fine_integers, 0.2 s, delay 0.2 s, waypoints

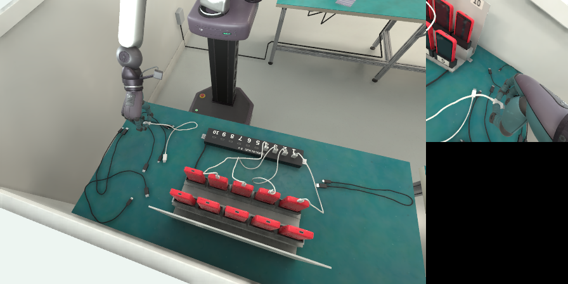R 642 -88 145, 3 15 -99, 100 1 3, 1, tips 18 35 105, 18 57 108, 7 45 63, -10 43 56, -22 41 51. Base. Camera 935 289 754, -42 -18 -89, -29 96 -6
64183,-8798,14476,-21514,-21688,-1966,98,1793,3498,10509,1841,5685,10813,650,4508,6268,-984,4323,5626,-2209,4129,5121,0,0,0

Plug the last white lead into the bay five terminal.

64927,-5298,17441,-24053,-17065,-3888,91,1879,4410,10078,2041,4649,10211,648,4530,6338,-985,4260,5659,-2183,4129,5119,1,39,1
